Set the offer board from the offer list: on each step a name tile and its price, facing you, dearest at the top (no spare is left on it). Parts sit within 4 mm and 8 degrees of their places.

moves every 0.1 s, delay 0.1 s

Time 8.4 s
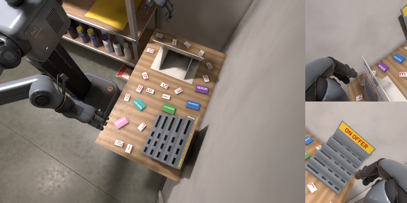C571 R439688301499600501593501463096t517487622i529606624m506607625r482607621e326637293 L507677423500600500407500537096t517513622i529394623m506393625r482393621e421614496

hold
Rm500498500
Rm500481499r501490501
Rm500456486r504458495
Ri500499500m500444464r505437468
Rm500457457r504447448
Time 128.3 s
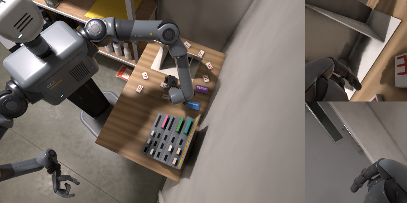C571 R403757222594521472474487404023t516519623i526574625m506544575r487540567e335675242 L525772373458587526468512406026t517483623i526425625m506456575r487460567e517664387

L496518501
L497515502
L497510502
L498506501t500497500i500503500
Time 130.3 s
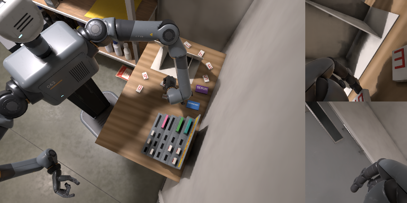C571 R403757222594521472474487404023t516519623i526574625m506544575r487540567e335675242 L523774372460588524467511406013t515474623i525434624m506456565r487459558e517664388

L498474470490504489500t502492498i499508498m500499499r500499499
L498471461489504488500
L497470455488503488500
L496469450487502488500
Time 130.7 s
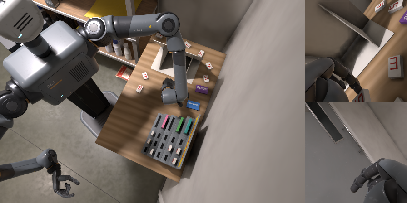C571 R403757222594521472474487404023t516519623i526574625m506544575r487540567e335675242 L523764359476596512464502407014t516474623i525434625m506455563r486458556e517655390

L495470450487501488500t502493499e498482487
L493472448487499487500
L491474447488498486500
L489477446489496485500
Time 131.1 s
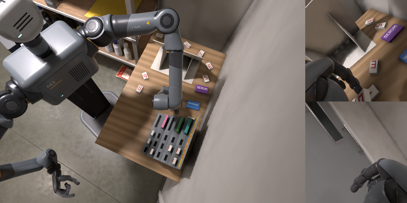C571 R403757222594521472474487404023t516519623i526574625m506544575r487540567e335675242 L521751337494600493462491408014t516475623i525434624m506455563r486457556e516648385

L487480446490494485500
L485483446491493484500
L484485446491493483500
L483487446492492482500
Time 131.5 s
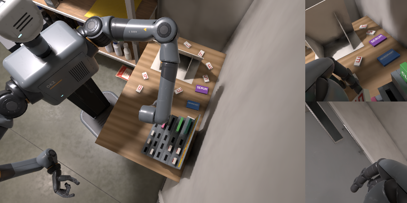C571 R403757222593521472474487404023t516519623i526574625m506544575r487540567e335675242 L516742313518596479467485407014t516475623i525434624m506455563r486457556e514646370

L484489446493492482500
L487490445493492480500e472506443
L491491446493493480500e467507446
L496492451493495480500t501490498i499509498
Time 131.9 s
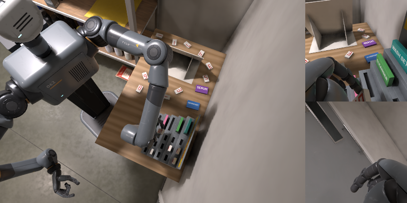C571 R403757222593522472474487404023t516519623i526574625m506544575r487540567e335675242 L511737290546585473474484405014t516475623i525434624m506455563r486457556e505648346

L500494456493497481500t501488497i499511497
L505498463494498482500t502486497i499512497
L509501469495499484500t503485496i499514495
L511505476496499486500t504483496i499516495
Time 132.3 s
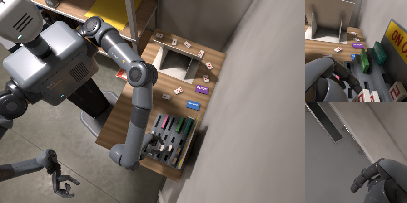C571 R403757222593521472474487404023t516519623i526574625m506544575r487540567e335675242 L511733270569566470475482405013t515474623i525434625m506455563r486457556e491654329

L512509482497500489500i499517494
L510512488498501493500t504483495
L508511494499501497500
L505507498
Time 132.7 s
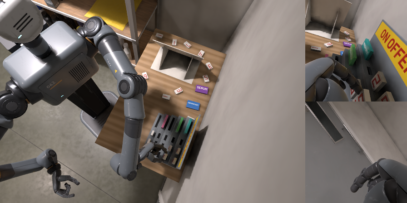C571 R403757222593522472474487404023t516519623i526574625m506544575r487540567e335675242 L515736261579552468473482405013t515474623i525434624m506455563r486457556e482662322

Lt503489498i499511497
Lt503493499i500507498
hold
L500500501499500499500
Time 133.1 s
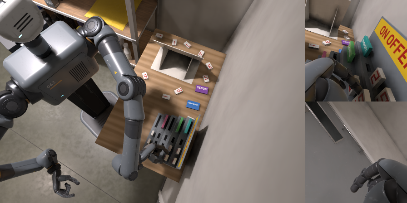C571 R403757222594521472474487404023t516519623i526574625m506544575r487540567e335675242 L517738260579552467473481406013t515474623i525434625m506455563r486457556e481664321

L500502501497499499500
L501504501496498499500
L501506501497499499500
L500508501
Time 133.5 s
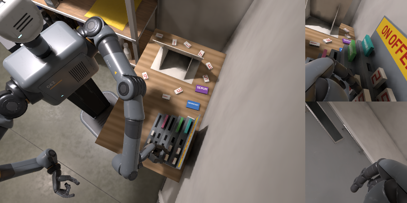C571 R403757222594521472474487404023t516519623i526574625m506544575r487540567e335675242 L517739261580549466474478406014t516475623i525434624m506455563r486457556e481664322

L500507500
L500505500
L500504500
L500504501
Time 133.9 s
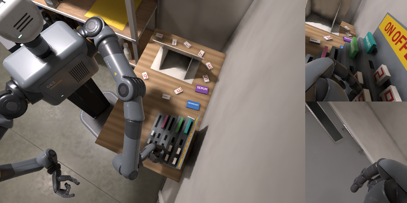C571 R403757222594521472474487404023t516519623i526574625m506544575r487540567e335675242 L517741261580549466474478406014t516475623i525434624m506455563r486457556e481666321

L500503501
hold
hold
hold
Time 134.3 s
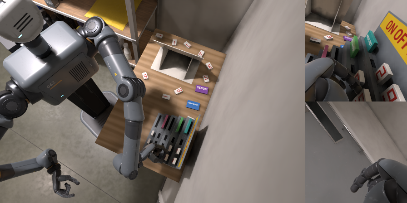C571 R403757222594521472474487404023t516519623i526574625m506544575r487540567e335675242 L517743261580549466474478406014t516475623i525434624m506455563r486457556e481667321

L500502500
L500505500
L500506500
L500504500t501494499i500505499
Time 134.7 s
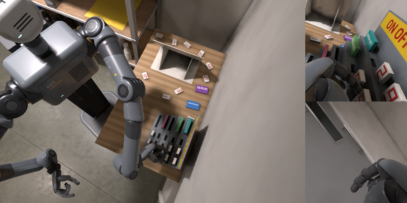C571 R403757222594521472474487404023t516519623i526574625m506544575r487540567e335675242 L517744261580549466474478406014t516475623i525434624m506455563r486457556e480668321

L500501499t500498500i500502500
L500499499t500501500i500499500
L500498499t500501500i500499500
L499497500t500502500i500498500
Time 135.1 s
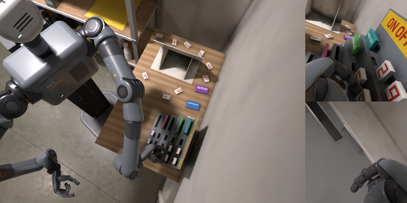C571 R403757222594521472474487404023t516519623i526574625m506544575r487540567e335675242 L517744260580549466474478406015t516475624i525433625m506455563r486457556e480669321

L495493502t500503500i500498500
L490489506i500497500
L486487515500499502500t500503500m500500501r500500501
L487487525501498505500t501502500m500501505r500502505
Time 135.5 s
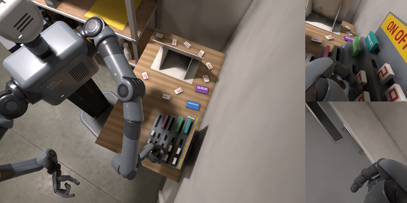C571 R403757222594521472474487404023t516519623i526574625m506544575r487540567e335675242 L515742261580549466474477406019t515478624i526430625m506455563r486457556e481666321

L493490536501496508500t501504500i500496500m500502507r500501505
L500495545501494512500m500502508r500501505
L507500551501493515500m500500506r500501506
L512503554501492517500m500499504
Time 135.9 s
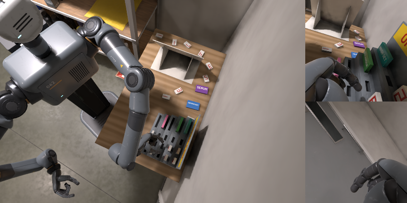C571 R403757222594521472474487404023t516519623i526574625m506544575r487540567e335675242 L511738276576558470481476405023t516482624i526426625m506457570r487459561e492656329

L515506555500491519500i500499500m500499503
L516507554500491520500r500500502
L517508553500491520500
L519509552499491521500
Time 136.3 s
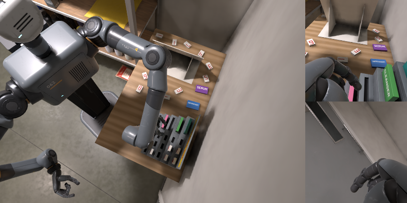C571 R403757222594521472474487404023t516519623i526574625m506544575r487540567e335675242 L516741298561576478499473404026t516483624i526425625m506456575r487460566e507651350

L520510551499491522500
L520509550499492522500
L520510549499492522500
L521510548499491522500
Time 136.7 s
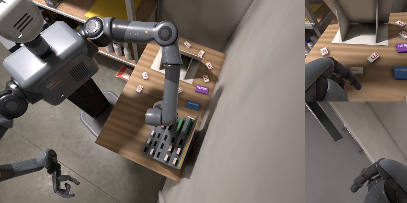C571 R403757222594521472474487404023t516519623i526574625m506544575r487540567e335675242 L524745321537591482519474405026t516483624i526425625m506456575r487460567e516651375

L522511547499491522500
L523513546500491522500
L523515545500491522500
L524517543501491521500
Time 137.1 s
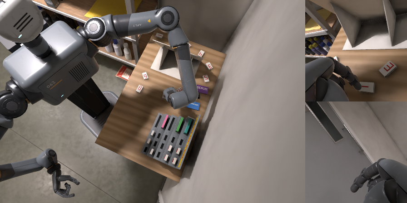C571 R403757222594521472474487404023t516519623i526574625m506544575r487540567e335675242 L532750341508598484538482409026t516483624i526425625m506456575r487460567e516654394

L524519539501491519500e501517503
L522521534501491516500
L519522528502492513500
L516524523502493511500
